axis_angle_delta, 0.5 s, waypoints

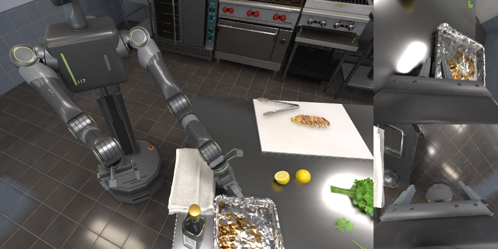R 601 8 86, 0 0 -100, 0 -100 0, 110. L 787 423 47, 59 38 -72, 81 -36 47, 26. Camera 1060 115 834, -64 23 -73, 35 94 -1

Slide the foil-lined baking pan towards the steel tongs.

right position: 0.0 0.0 0.0
left position: 1.9 1.1 -2.2; rotation: -0.02 -0.91 -0.41 0.2
